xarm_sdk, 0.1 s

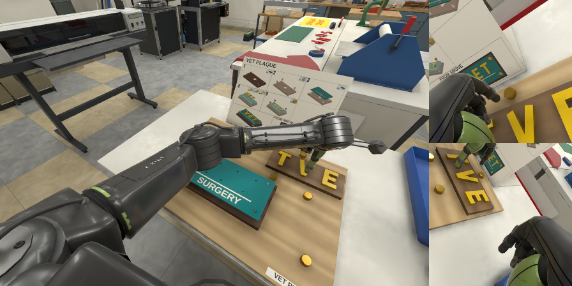R 391 -354 171, 1 0 -100, 90 44 1, 32, tips 15 14 124, 15 80 125, 6 44 74, -10 40 66, -21 39 59. L 572 -101 85, 1 0 -100, -100 -5 -1, 55, tips 15 1 125, 15 -94 126, 6 -43 74, -10 -40 66, -21 -39 60. Base. Camera 97 30 532, 65 29 -70, 40 -92 0
right.set_servo_cartesian([390.8, -354.1, 170.9, 179.6, 0.0, 116.1])
right.set_gripper_position(286)
right.move_thumb(15.0, 14.3, 124.2)
right.move_index(15.1, 79.7, 125.3)
right.move_middle(6.0, 43.7, 74.0)
right.move_ring(-9.9, 40.2, 65.8)
right.move_little(-21.4, 39.0, 59.2)
left.set_servo_cartesian([571.7, -100.8, 84.9, -179.6, 0.0, -87.1])
left.set_gripper_position(484)
left.move_thumb(15.4, 0.9, 124.6)
left.move_index(15.4, -94.2, 125.5)
left.move_middle(6.1, -43.4, 74.3)
left.move_ring(-9.6, -40.2, 65.7)
left.move_little(-21.4, -38.7, 59.6)
base.move(0.0, 0.0, 0.0)

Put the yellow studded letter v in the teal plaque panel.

right.set_servo_cartesian([390.6, -354.5, 170.6, 179.6, 0.0, 116.1])
right.set_gripper_position(284)
right.move_thumb(15.4, 14.3, 124.2)
right.move_index(15.0, 79.1, 124.5)
right.move_middle(6.0, 43.3, 73.6)
right.move_ring(-10.0, 40.4, 65.3)
right.move_little(-20.7, 38.7, 58.5)
left.set_servo_cartesian([572.0, -100.1, 80.6, -179.7, 0.0, -87.1])
left.move_thumb(15.5, 0.8, 124.7)
left.move_index(15.4, -94.4, 125.5)
left.move_middle(6.1, -43.4, 74.4)
left.move_ring(-9.6, -40.0, 66.0)
left.move_little(-21.2, -38.7, 59.6)
base.move(0.0, 0.1, 0.0)
